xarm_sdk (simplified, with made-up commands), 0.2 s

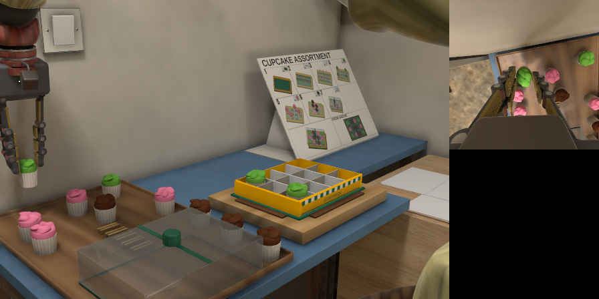R 781 -426 130, 11 -6 -99, -54 -84 0, 32. Camera 125 243 393, 35 -89 -28, -93 -36 0
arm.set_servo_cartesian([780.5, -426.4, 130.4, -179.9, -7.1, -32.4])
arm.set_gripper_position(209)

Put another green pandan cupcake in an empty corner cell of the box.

arm.set_servo_cartesian([741.2, -457.5, 138.9, -179.8, -6.8, -32.5])
arm.set_gripper_position(190)
